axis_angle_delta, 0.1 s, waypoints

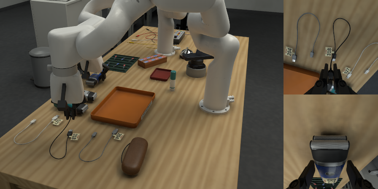R 513 -29 29, -17 -30 -94, 87 -49 0, 74. L 643 403 103, -1 -4 -100, 98 -21 0, 12. Camera 629 1288 632, -23 -85 -47, -97 25 2

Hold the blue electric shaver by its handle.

right position: 0.0 0.0 0.0; gripper: 3.4
left position: 0.0 0.0 0.0; rotation: 0.39 -0.31 -0.87 0.5; gripper: 0.0
